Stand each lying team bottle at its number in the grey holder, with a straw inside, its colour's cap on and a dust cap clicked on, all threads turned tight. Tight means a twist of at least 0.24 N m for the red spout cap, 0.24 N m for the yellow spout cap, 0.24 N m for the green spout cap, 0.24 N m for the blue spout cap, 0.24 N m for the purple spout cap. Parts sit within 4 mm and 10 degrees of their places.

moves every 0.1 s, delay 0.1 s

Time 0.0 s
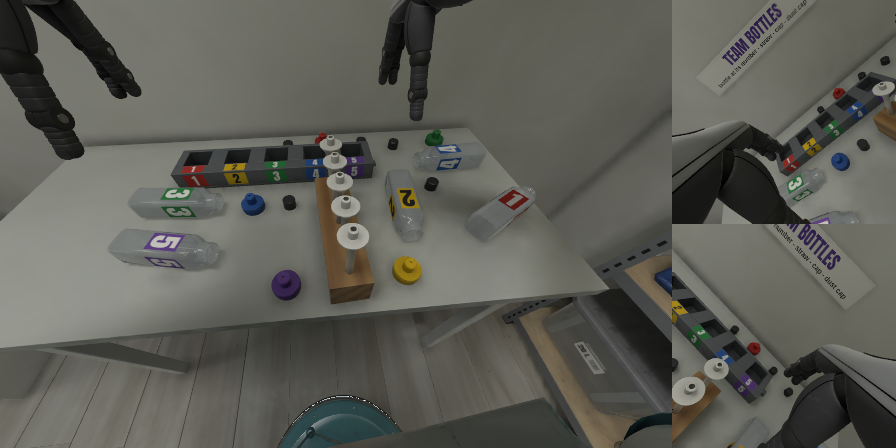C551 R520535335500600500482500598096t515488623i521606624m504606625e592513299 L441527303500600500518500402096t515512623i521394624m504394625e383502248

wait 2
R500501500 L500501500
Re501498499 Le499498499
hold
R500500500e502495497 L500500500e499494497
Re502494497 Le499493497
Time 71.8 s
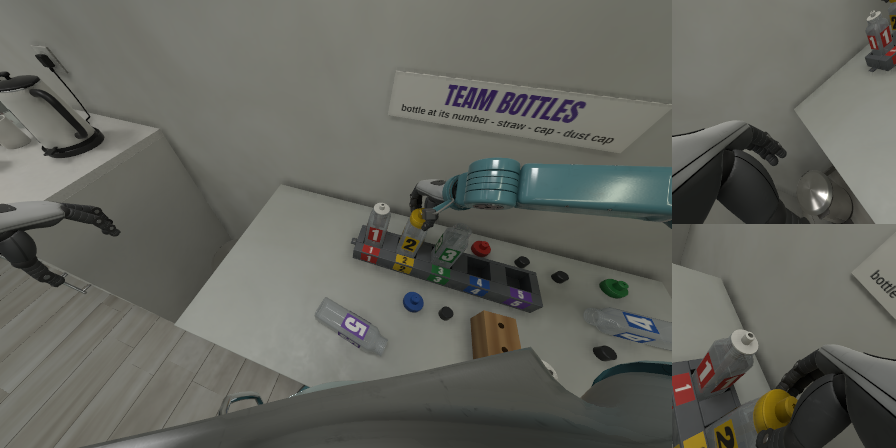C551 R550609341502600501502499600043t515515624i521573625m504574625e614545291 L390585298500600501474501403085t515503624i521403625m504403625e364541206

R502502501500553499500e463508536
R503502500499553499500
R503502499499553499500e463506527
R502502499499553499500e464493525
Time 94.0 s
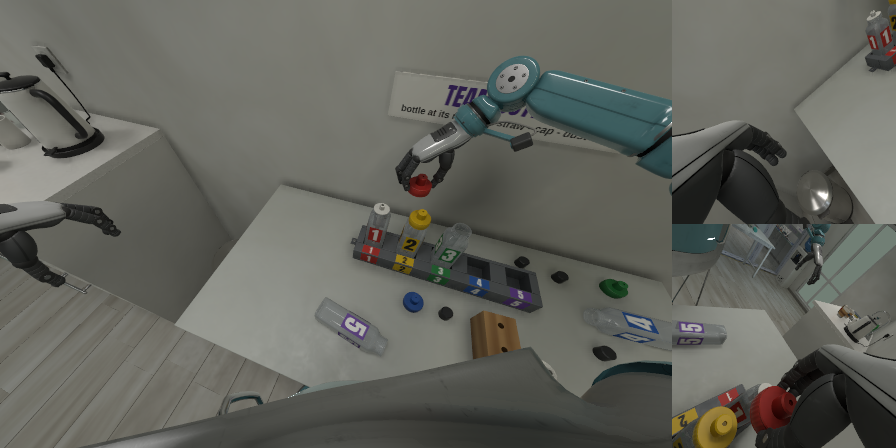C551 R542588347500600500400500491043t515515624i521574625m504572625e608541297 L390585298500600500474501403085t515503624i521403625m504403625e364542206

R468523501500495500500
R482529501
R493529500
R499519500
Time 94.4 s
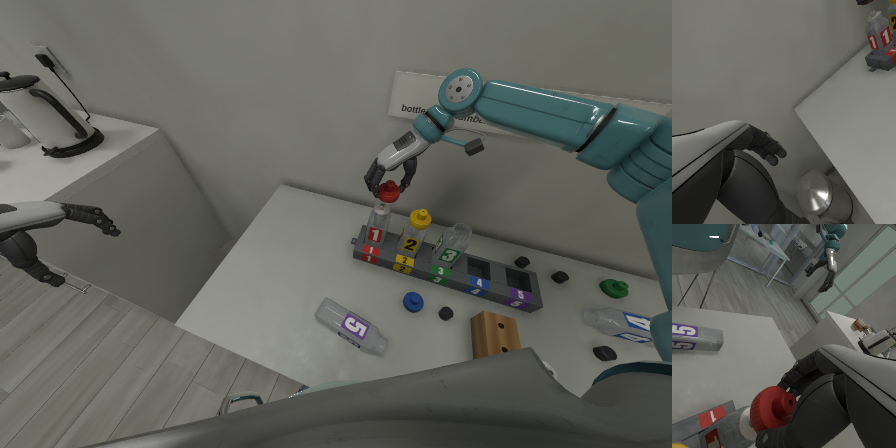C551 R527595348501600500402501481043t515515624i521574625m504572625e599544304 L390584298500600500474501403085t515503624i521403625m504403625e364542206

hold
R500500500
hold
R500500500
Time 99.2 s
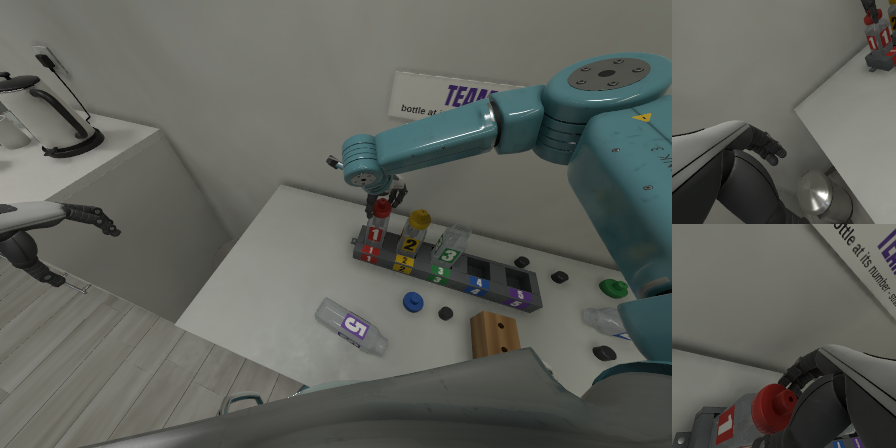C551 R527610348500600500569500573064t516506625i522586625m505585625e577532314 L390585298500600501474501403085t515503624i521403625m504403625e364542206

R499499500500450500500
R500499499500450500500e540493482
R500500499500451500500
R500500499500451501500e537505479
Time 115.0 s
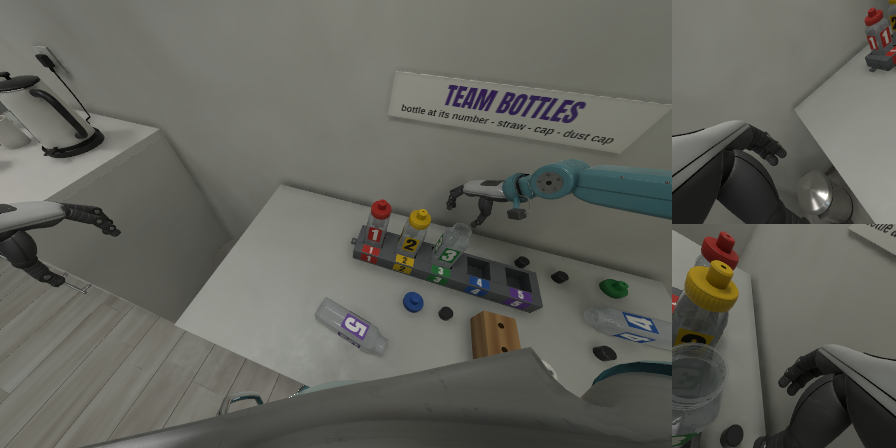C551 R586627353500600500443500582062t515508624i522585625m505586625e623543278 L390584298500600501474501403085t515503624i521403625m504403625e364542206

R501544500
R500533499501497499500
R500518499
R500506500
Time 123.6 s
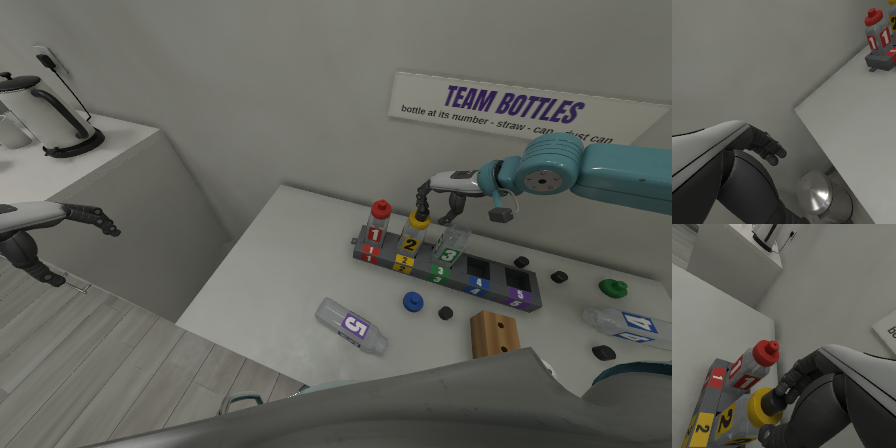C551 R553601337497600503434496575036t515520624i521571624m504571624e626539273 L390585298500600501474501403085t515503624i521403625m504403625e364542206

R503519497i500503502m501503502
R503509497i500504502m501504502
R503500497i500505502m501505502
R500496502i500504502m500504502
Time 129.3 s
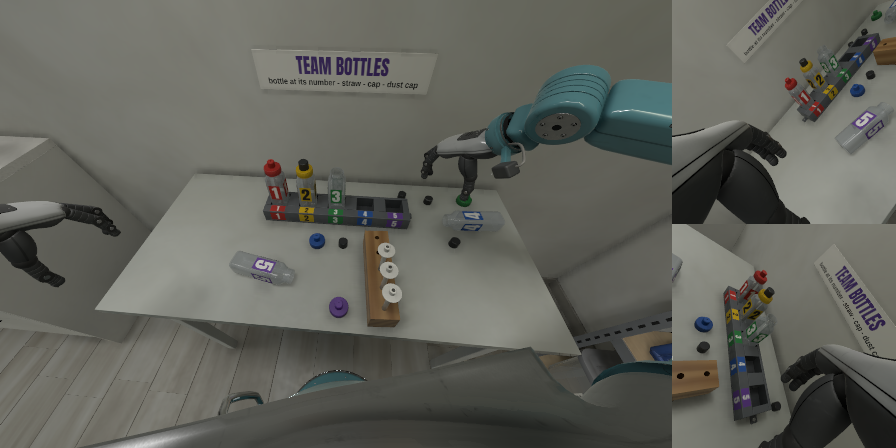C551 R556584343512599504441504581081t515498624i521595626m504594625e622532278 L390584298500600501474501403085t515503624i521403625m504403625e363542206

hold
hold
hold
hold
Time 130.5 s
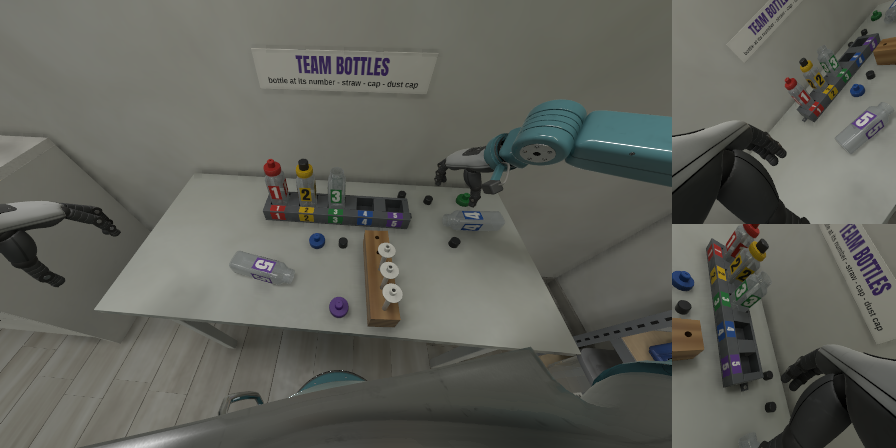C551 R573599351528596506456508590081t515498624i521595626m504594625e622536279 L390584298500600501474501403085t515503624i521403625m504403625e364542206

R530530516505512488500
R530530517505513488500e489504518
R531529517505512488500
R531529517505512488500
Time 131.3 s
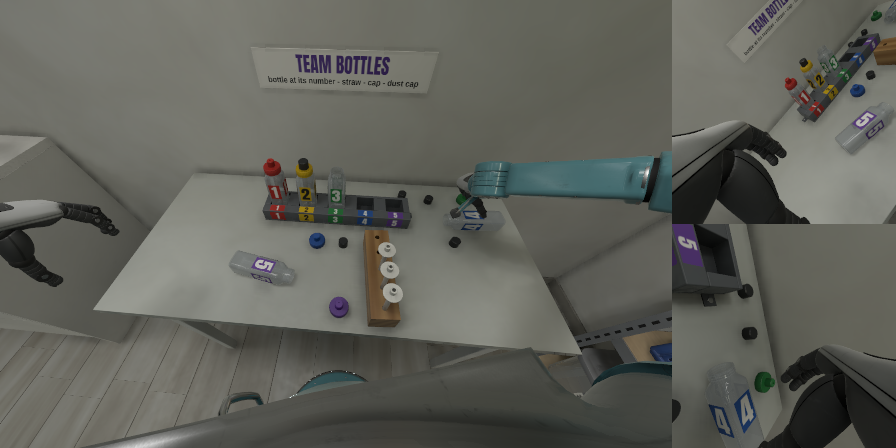C551 R601624366561579501494503600081t515498624i521595626m504594625e611545294 L390584298500600501474501403085t515503624i521403625m504403625e364541206

R527528513502506494500
R518523509501503497500
R509518505501501499500
R504509502
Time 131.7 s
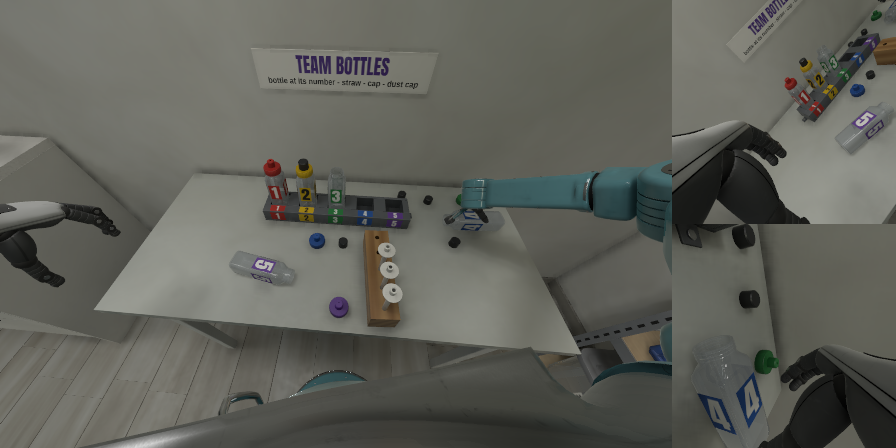C551 R610634371567574498502501600081t515498624i521595626m504594625e606551298 L390584298500600500474501403085t515503624i521403625m504403625e364542206

R501503500
R500500500
hold
hold
hold
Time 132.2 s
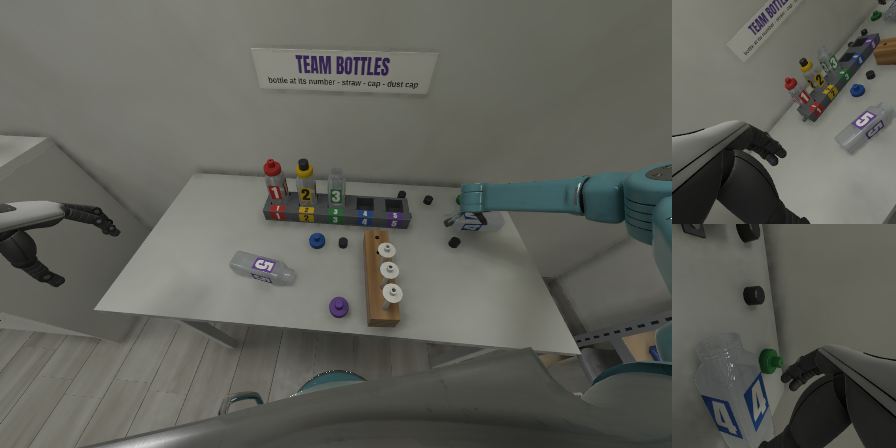C551 R611637371567574499502500600081t515498624i521595626m504594625e605553298 L390584298500600501474501403085t515503624i521403625m504403625e364542206

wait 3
R500510500t500505500i500496500m500495500
R500519500
R499523500t500505500i500496500m500495500
R499521500t500505500i500496500m500495500
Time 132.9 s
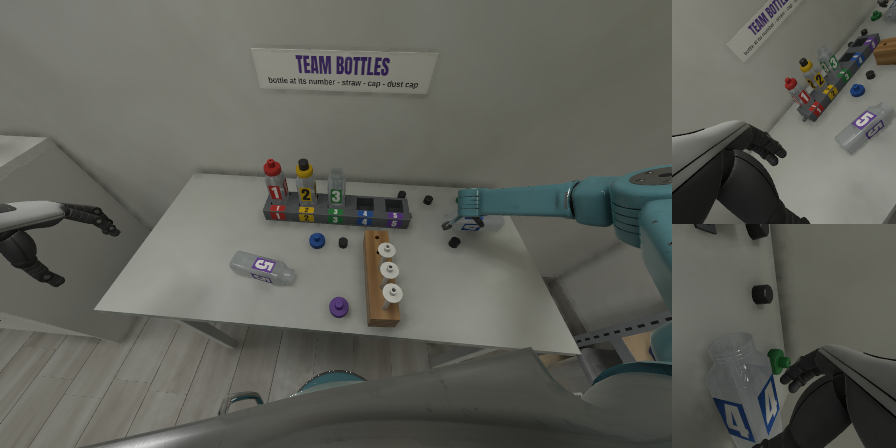C551 R611643371567574499502500600072t515503624i521591626m504590625e603557299 L390584298500600500474501403085t515503624i521403625m504403625e364542206

R500518499t500505500m500495500
R500514499t500505500i500496500m500495500
R500508500t500504500i500496500m500495500
Rt500504500i500496500m500495500
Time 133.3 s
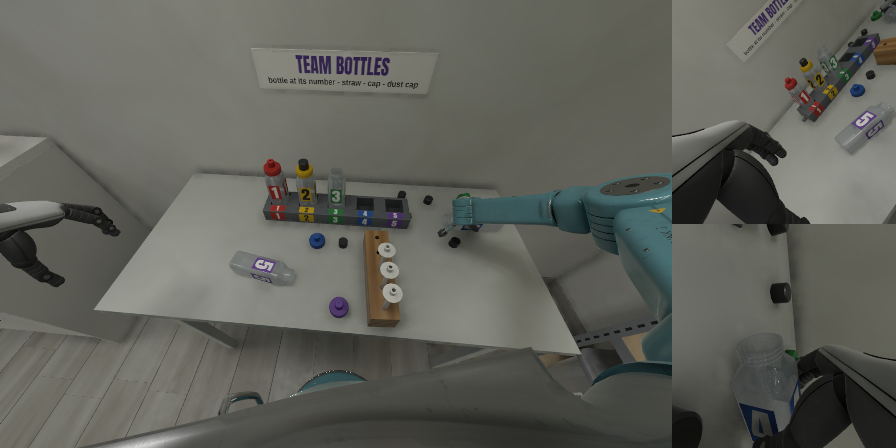C551 R611649371567574499502500600061t515509624i521586626m504584626e600561300 L390584298500600501474501403085t515503624i521403625m504403625e364542206

Rt500504500i500496500m500495500
Rt500504500i500496500m500495500
R500500500t500504500i500496500m500498500
Rt500499500i500495500m500500499
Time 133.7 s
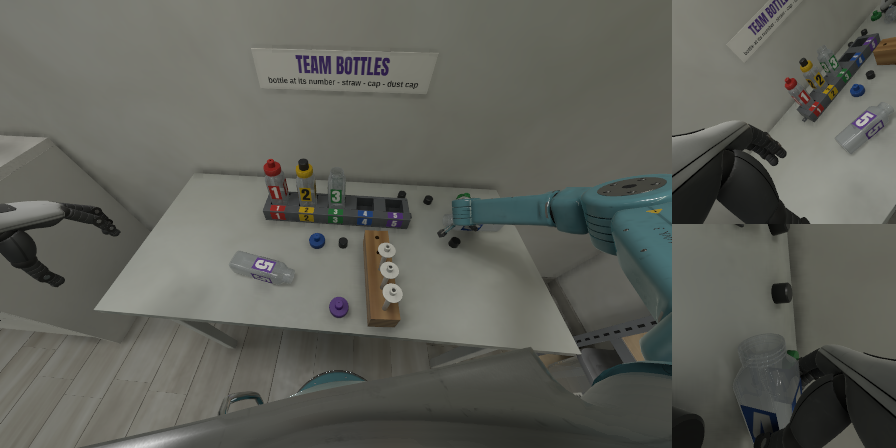C551 R611649371567574499502500600054t515511624i521581626m504580626e600561300 L390584298500600501474501403085t515503624i521403625m504403625e364542206

Ri500495500
Rt500501500i500500499m500499500
Rt501511499i500496499m500496500
Rt501521498i500491499m500493499
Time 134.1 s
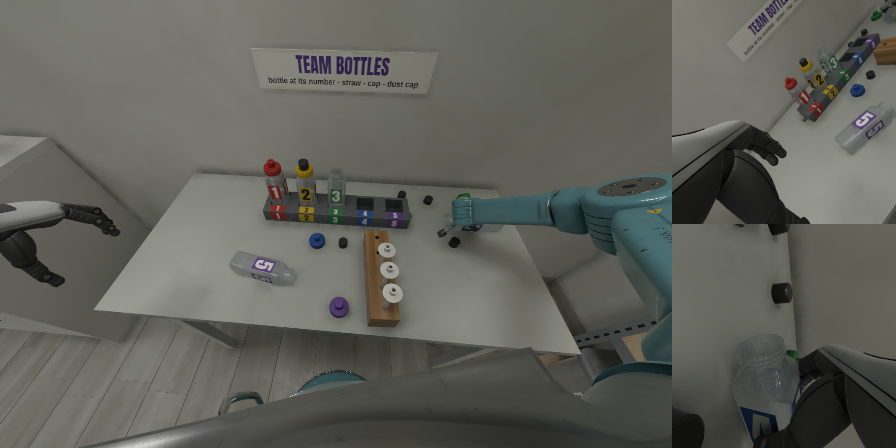C551 R611649371567574499502500600053t515511624i521579625m504579625e600561300 L390584298500600501474501403085t515503624i521403625m504403625e364542206

Rt502526496i499486498m500491498
Rt501524496i499485498
Rt502524496i499484498m500489498
hold
hold
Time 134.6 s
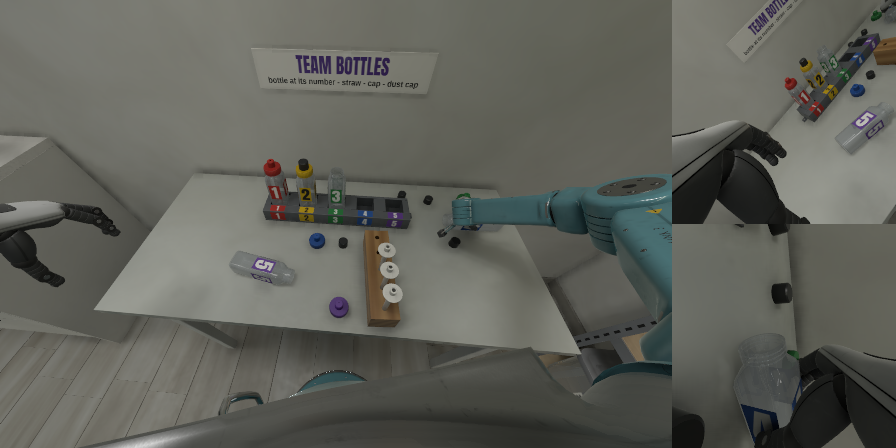C551 R611649371567574499502500600050t515513625i521579625m504579625e600561300 L390584298500600501474501403085t515503624i521403625m504403625e364542206

R500490500e503491501
R498479500500501501500
R490467501500501503500t500525495
R483463502500500505500
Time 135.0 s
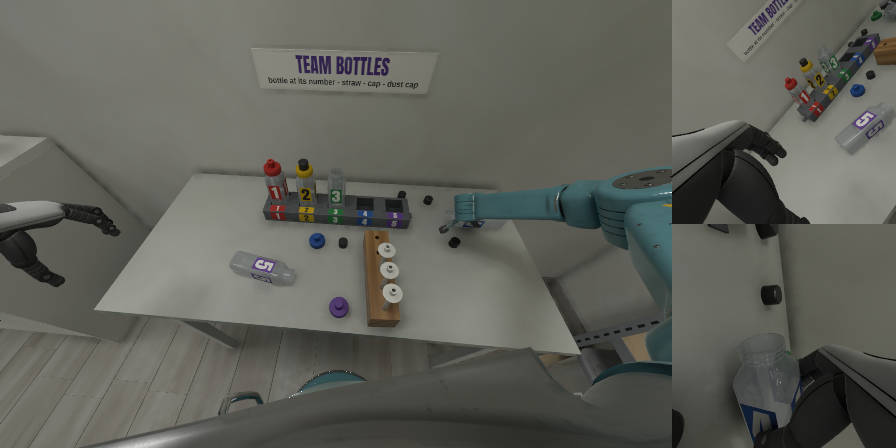C551 R609641371565576498503500600050t516513625i521578626m504578625e603555299 L390584298500600501474501403085t515503624i521403625m504403625e364542206

R487474502500500504500
hold
hold
hold
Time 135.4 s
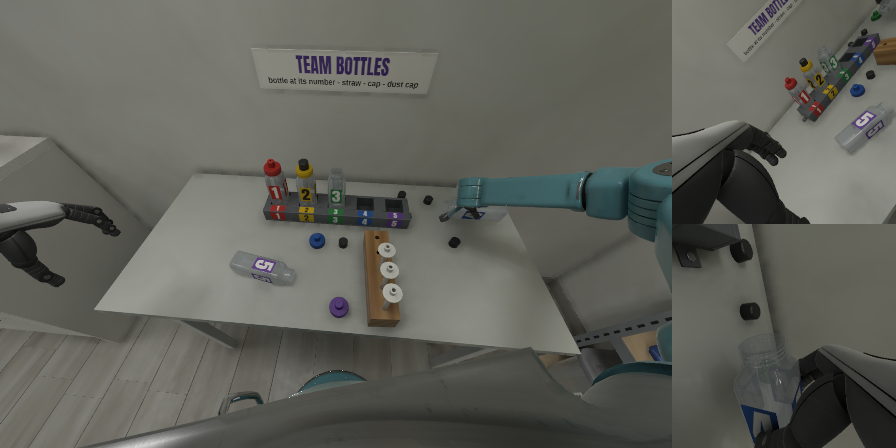C551 R606635372563578498503500600050t515513624i521578626m504579626e605552298 L390584298500600500474501403085t515503624i521403625m504403625e364542206

R500500500
hold
R493493501500500504500
R480483503500501512500
R470477504500501517500
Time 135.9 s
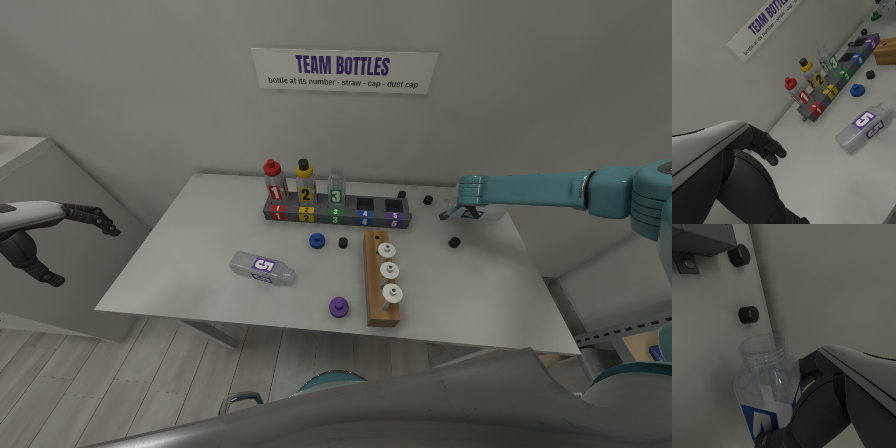C551 R604633372559581498503500600050t515513624i521578626m504579626e606551298 L390584298500600500474501403085t515503624i521403625m504403625e364542206

R468478504500501519500e505486498
R468481505500501519500
R468483505500501519500
R468484505501501519500
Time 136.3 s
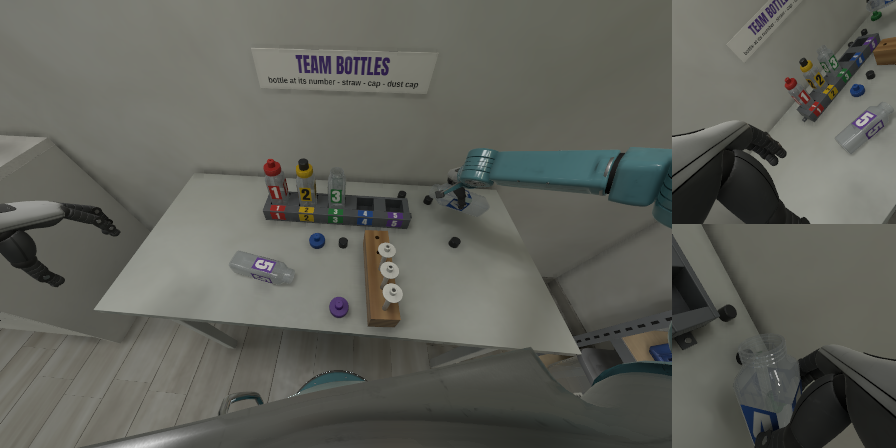C551 R587624374531595497504502600050t515513624i521578626m504579626e609545296 L390584298500600500474501403085t515503624i521403625m504403625e364542206

R468485505501501519500
R468485505501500519500
R468485505501500520500
R468485505501501520500
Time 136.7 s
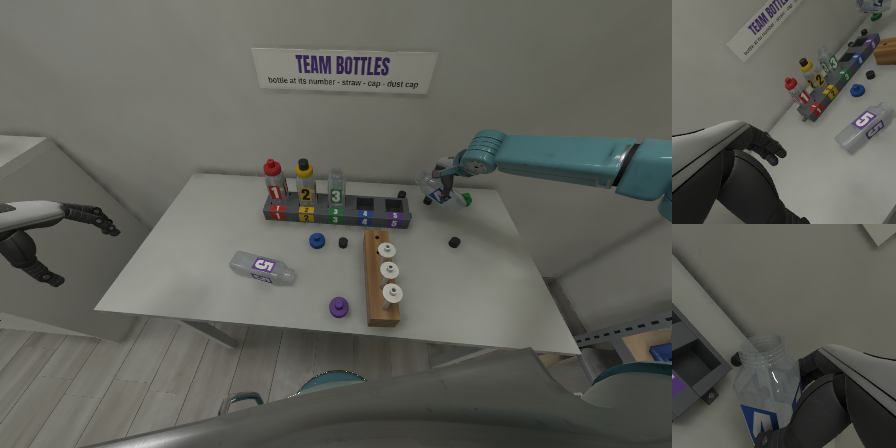C551 R572617376503600498505501600050t515513624i521578626m504579626e609544296 L390584298500600501474501403085t515503624i521403625m504403625e364542206

R468486505501501519500e498497502
R468486506501500519500
R468485507501500519500
R467486506501501519500
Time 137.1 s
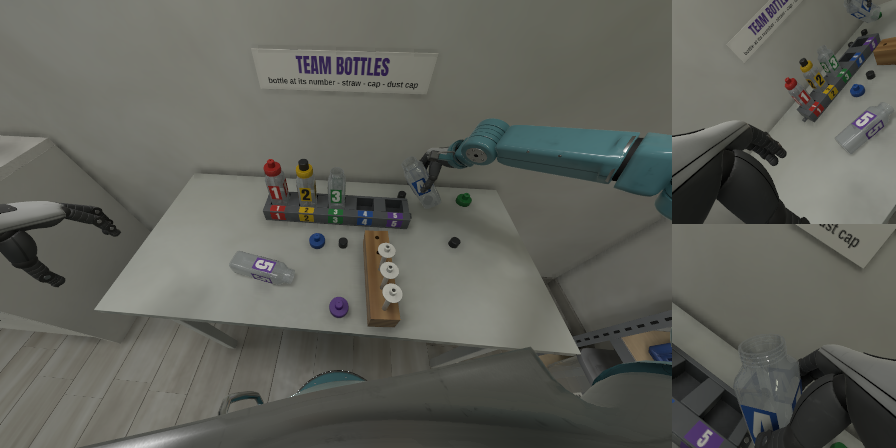C551 R559612378478597499505502600050t515513624i521578626m504579626e609544297 L390585298500600501474501403085t515503624i521403625m504403625e364542206

R467487506502501519500
R467488507502501519500
R467488507502501519500
R466492507502501519500
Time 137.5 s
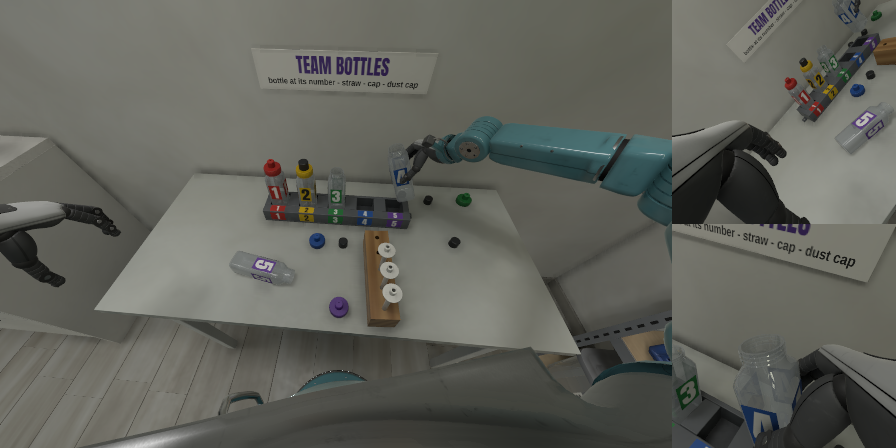C551 R541605382448586502506501600050t515513624i521578626m504579626e606547299 L390584298500600500474501403085t515503624i521403625m504403625e364542206

R465498507502501519500e489510508
R467509507502501517500
R471522506501501514500
R480530504501501510500
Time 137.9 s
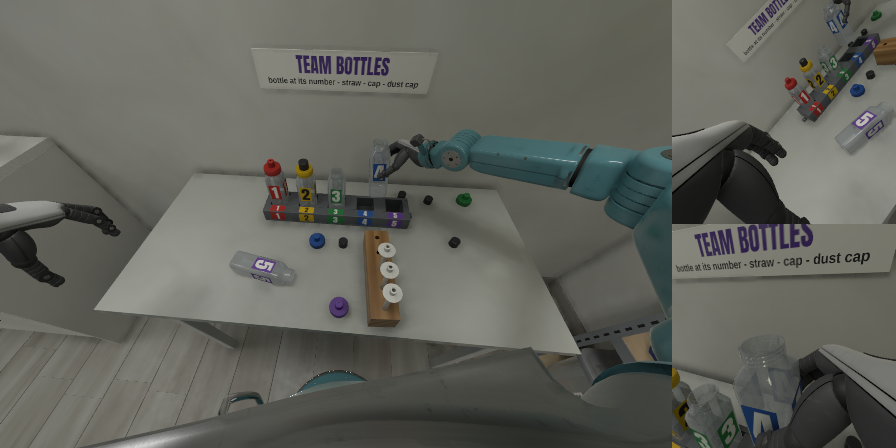C551 R526608384429570505507501600050t515513624i521578626m504579626e600553302 L390584298500600500474501403085t515503624i521403625m504403625e364542206

R490532502
R497525501
R500512501
hold
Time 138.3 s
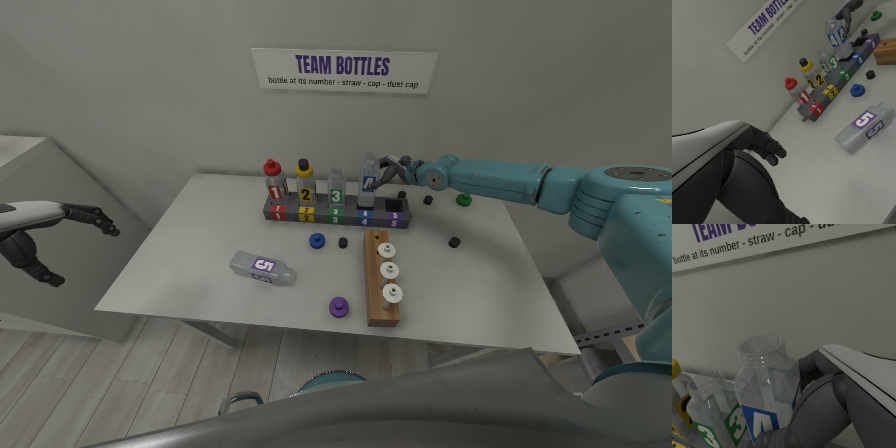C551 R523618385426567506508500600050t515513624i521578626m504579626e596559303 L390584298500600501474501403085t515503624i521403625m504403625e364542206

hold
hold
R500501500501500501500
R501503500
R501507500
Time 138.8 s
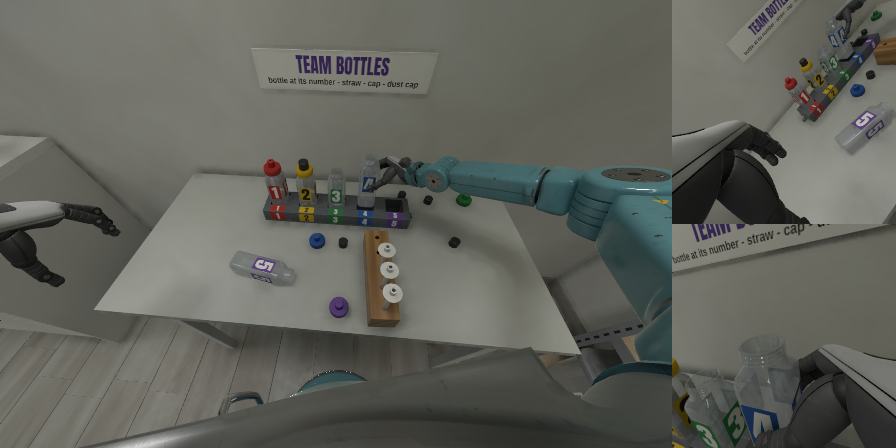C551 R524619385426566506508499600050t515513624i521578626m504579626e596559304 L390584298500600501474501403085t515503624i521403625m504403625e364542206

R500511500
R499516499e492501504
R499520499e486492510
R500520501e483491512
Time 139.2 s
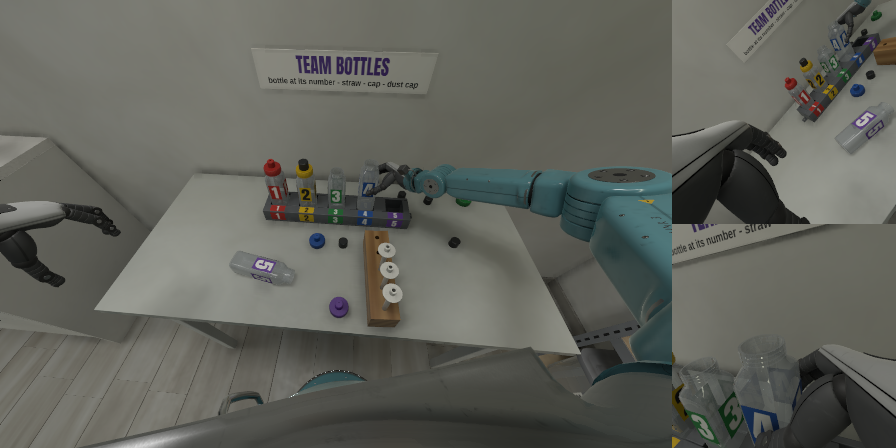C551 R523626385426566506508499600050t514513624i521578626m504579626e592559306 L390584298500600501474501403085t515503624i521403625m504403625e364542206

R501519501500500500500e485498509
R501515500e490503505
R501511500e493504502
R500506500e496503501
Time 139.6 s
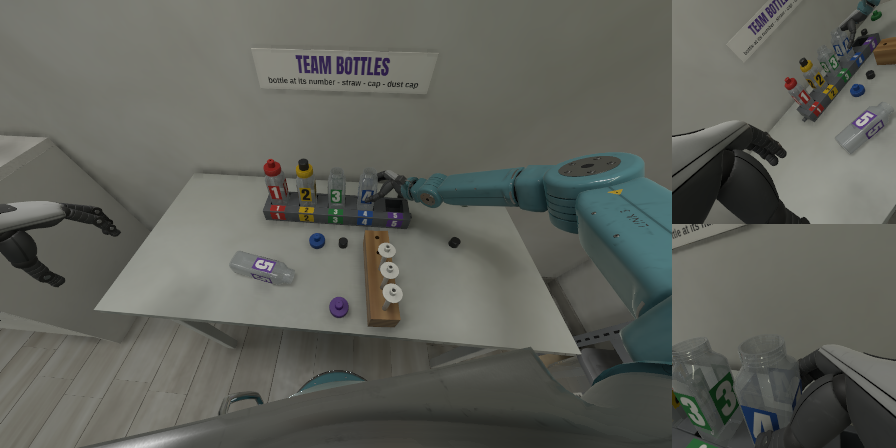C551 R523632385425566506508499600050t514513624i521578626m504579626e587559308 L390584298500600501474501403085t515503624i521403625m504403625e364542206

Re499501500
R500501500
hold
Rt500519497i500488498m501492498
R500500500t500506500i500496500m500497500
R500499500t500499500i500501500m500501500
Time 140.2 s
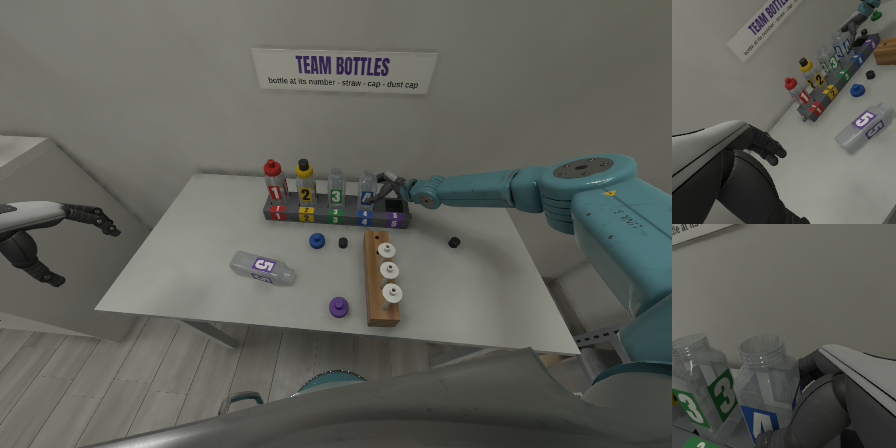C551 R523632385426566507508499600051t514513624i521578626m504579626e587559308 L390584298500600501474501403085t515503624i521403625m504403625e364542206

Rt500499500i500502500
Rt500499500i500502500m500502500
Rt500498500i500502500m500502500
R502498500t500495500i500505500m500506500
R509491499t501491500i500510500m500511500
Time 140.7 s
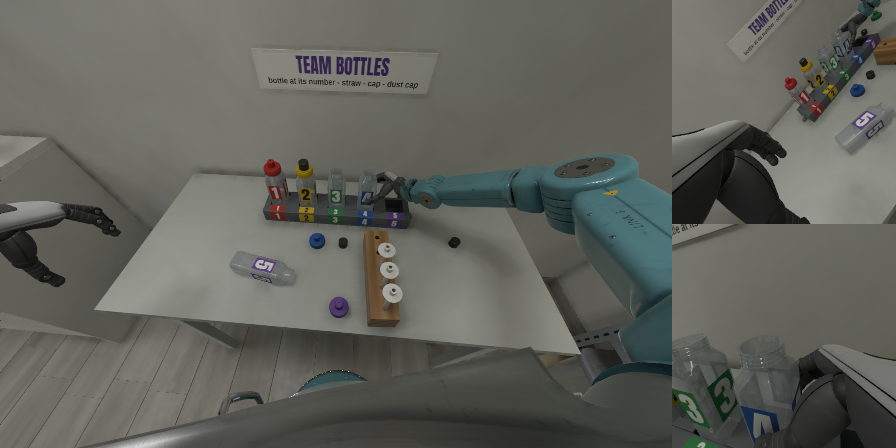C551 R523632385426566506508499600057t514510625i521581626m504582626e587559308 L390584298500600501474501403085t515503624i521403625m504403625e364542206

R517482498t501489500i500512500m500513500
R520471497t501492500
R518461495t500496500
R514454492499501500500
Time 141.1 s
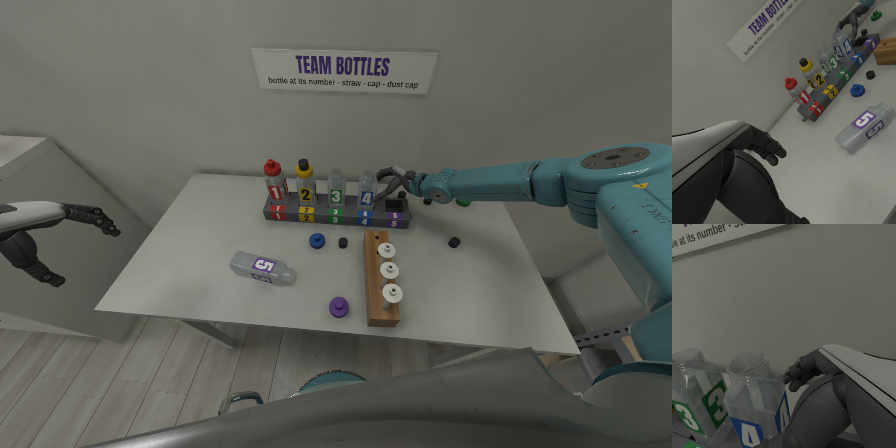C551 R529625384426566507508499600079t515499625i521593626m504594626e593553307 L390584298500600501474501403085t515503624i521403625m504403625e364542206

R508453487499501499500e534488477
R498459482499500498500e530503476
R489467479499500498500
R475478475499501498500
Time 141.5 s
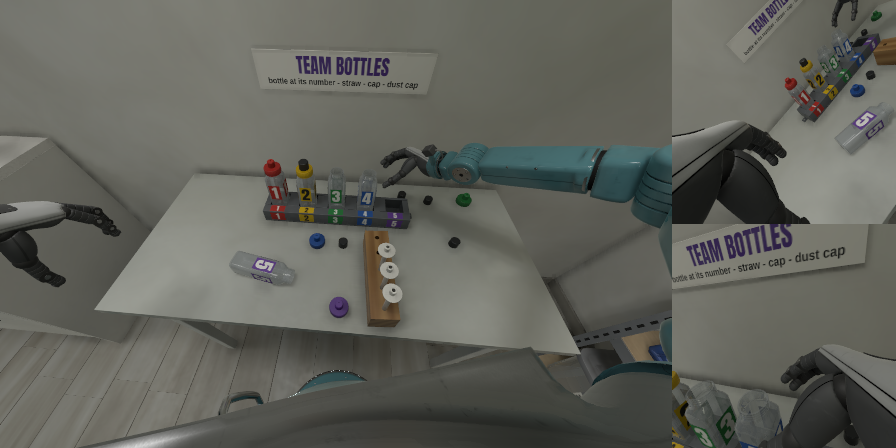C551 R532604378427568507509500600081t515498625i521594626m504595626e608548297 L390584298500600500474501403085t515503624i521403625m504403625e364542206

R463487471499502498500
R456497470499502498500m500499500
R453503470499502498500
R452507471499502499500e478517514
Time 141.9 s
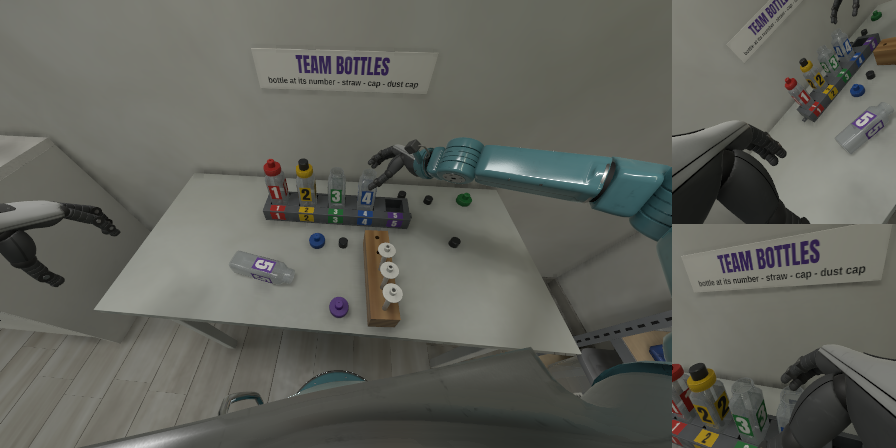C551 R517600366430571508513501599081t515498625i521594626m504595626e606555298 L390584298500600501474501403085t515503624i521403625m504403625e364542206

R452508471499502499500e474516516
R452509471499502498500e469518516
R452509471500502498500e464520516
R452510471500503499500e460520515
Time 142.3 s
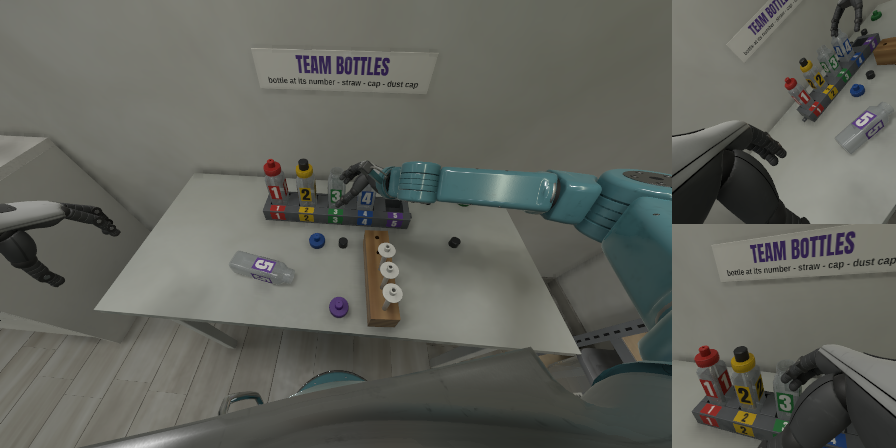C551 R496603354432572510516502599081t515498625i521594626m504595626e593563304 L390584298500600501474501403085t515503624i521403625m504403625e364542206

R452511471499503499500e456520514
R451510472500502499500e452520511
R452511473500502499500e449519507
R453513473500503499500e448519502
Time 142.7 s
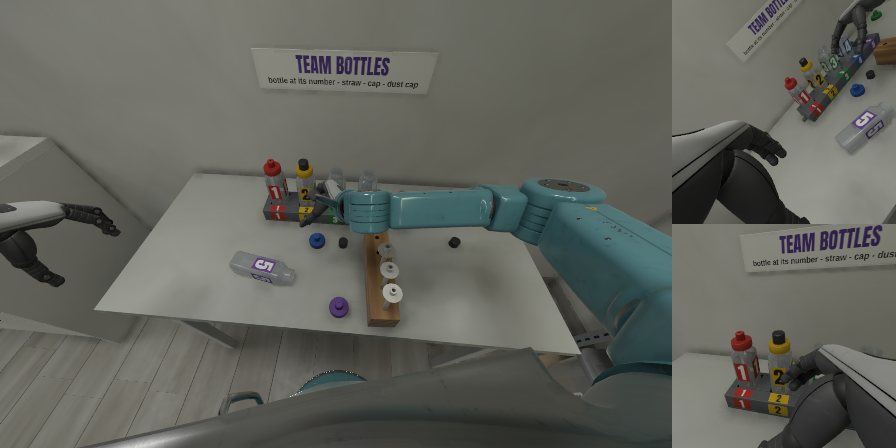C551 R475607341433573512520502598081t515498625i521594626m504595626e572571309 L390584298500600500474500403085t515503624i521403625m504403625e364541206

R453516473500503499500e447519498
R455522474501503499500e448520493
R458528476501503499500e452521487
R465537480e460521483
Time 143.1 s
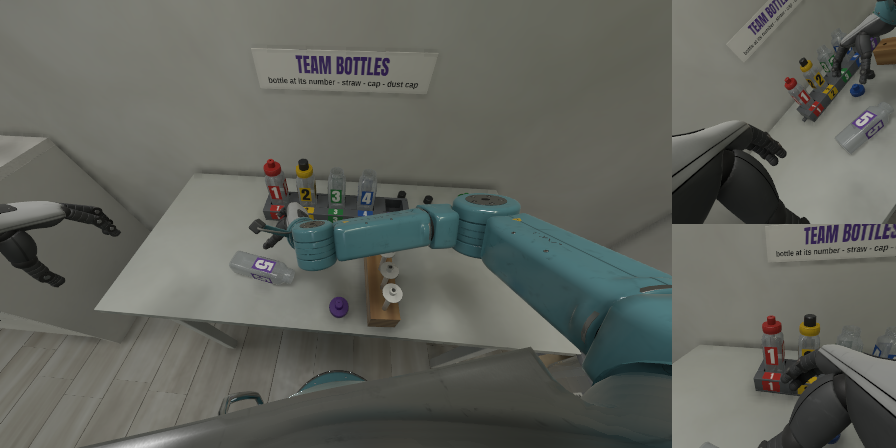C551 R455616330435574516524501597081t515498625i521594626m504595626e550580306 L390584298500600500474500403085t515503624i521403625m504403625e364541206

R473543484500502500500e469521480
R484542490
R493536496
R499522499
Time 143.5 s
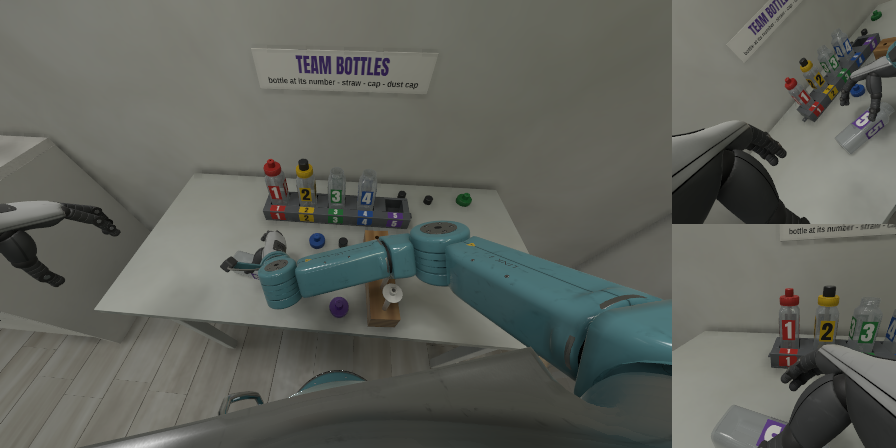C551 R445633324435574518527500596081t515498625i521594626m504595626e541588298 L390584298500600501474501403085t515503624i521403625m504403625e364542206

R500508500
hold
hold
R500510500501500500500m500499500
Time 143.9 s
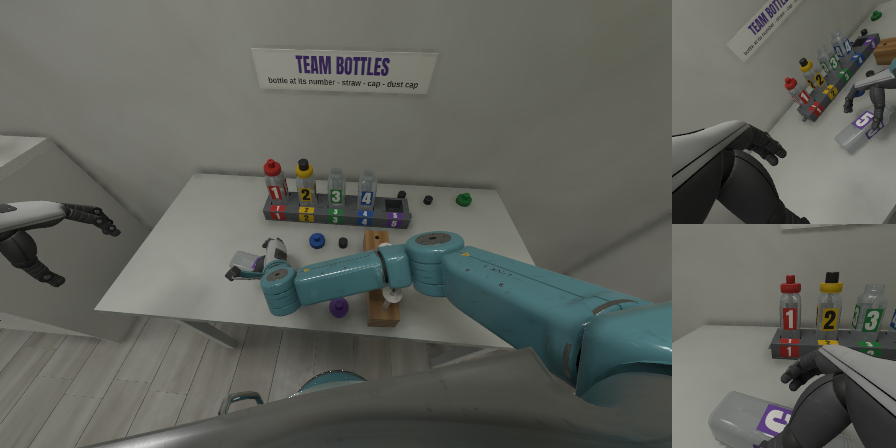C551 R445637324435574518527500596081t515498625i521594626m504595626e540589297 L390584298500600501474501403085t515503624i521403625m504403625e364542206

R500519501t500504500i500496500m500496500
R500523501
R500521501t500504500m500496500
R500518500t500504500i500497500m500495500
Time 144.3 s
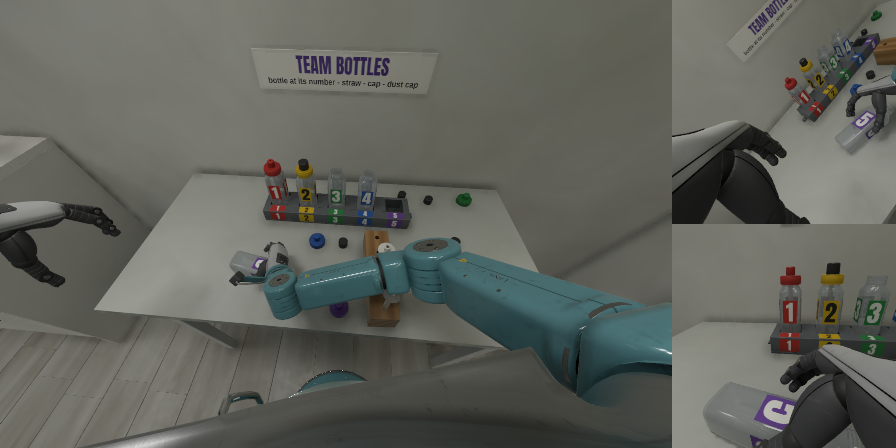C551 R445644324435574518527499596074t515502625i521591626m504591626e539592294 L390584298500600500474501403085t515503624i521403625m504403625e364542206

R500514500i500496500
R500508500t500503500m500495500
Rt500503500i500496500m500495500
R500500500t500504500i500496500m500495500
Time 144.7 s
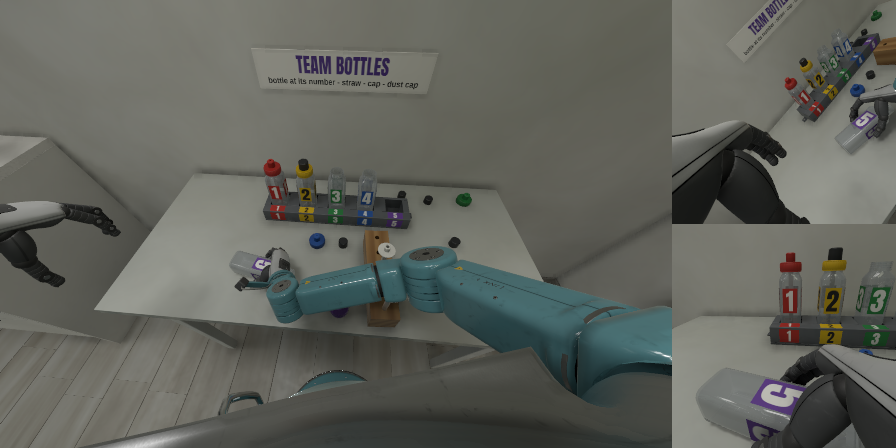C551 R445649324435574518527499596066t515505625i521587626m504586626e539594292 L390584298500600501474501403085t515503624i521403625m504403625e364542206

Ri500496500m500494500
Rt500504500i500496500m500494500
Rt500504500i500496500m500494500
Rt500504500i500496500m500494500
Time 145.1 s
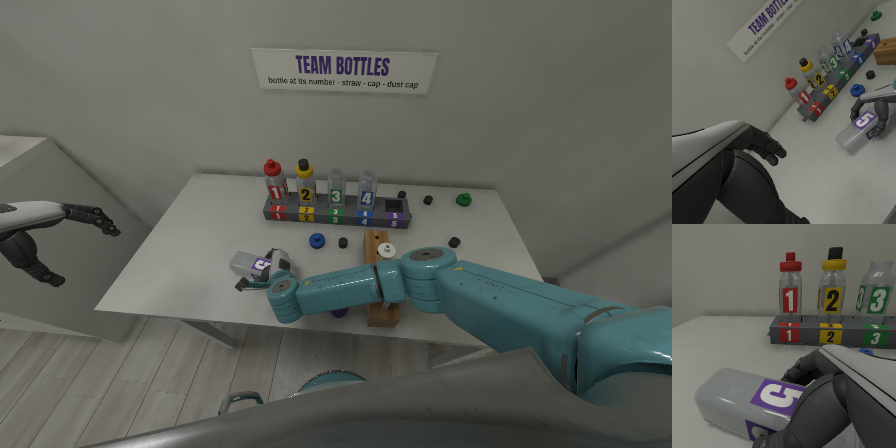C551 R445649324435574518527499596056t515509625i521582626m504579626e539593292 L390584298500600501474501403085t515503624i521403625m504403625e364542206

Rt500499500i500495500m500499500
Ri500495500m500500499
Ri500494500
Rt500504500i500498500m500497499
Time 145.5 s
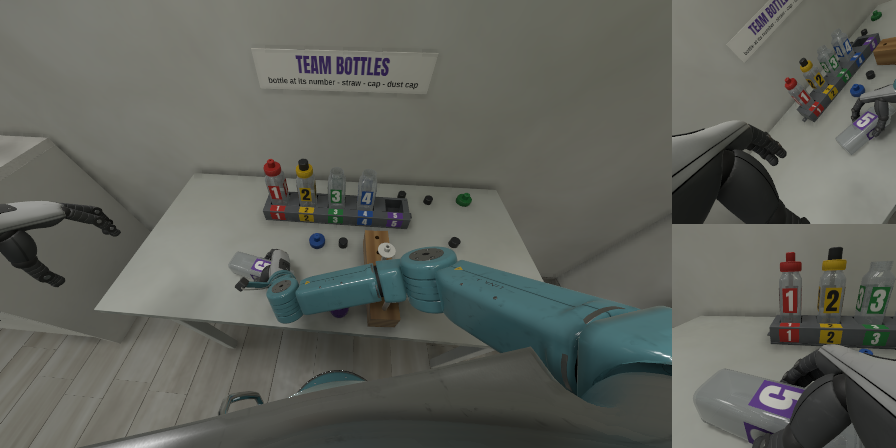C551 R445649324435574518527499596054t515508625i521577626m504578626e539593292 L390584298500600501474501403085t515503624i521403625m504403625e364542206

Rt501514499i500493499m500494499
Rt501524497i500488497m500492498
Rt502526497i500486497m500491498
Rt502526496i500484497m500489498
R500498500
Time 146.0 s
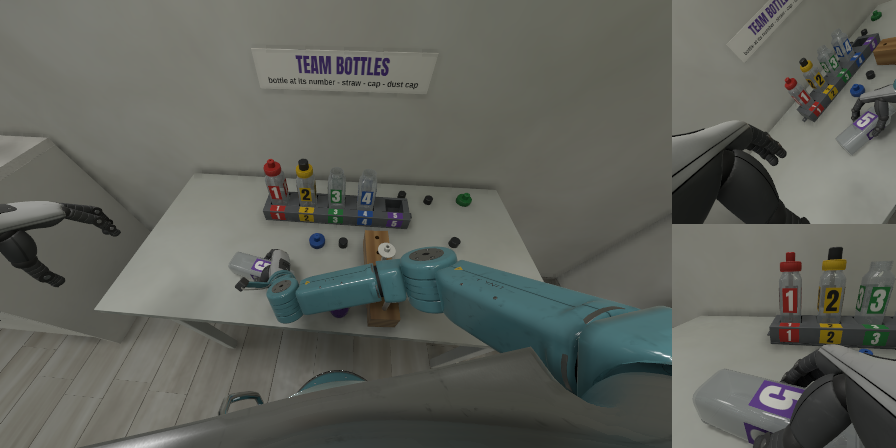C551 R445649324435574518527499596050t515510625i521576625m504576625e539593292 L390584298500600501474501403085t515503624i521403625m504403625e364542206

R500490500
R500480500t501526496e503492509
R500467501500499499500e505487514
R501460501e506485515
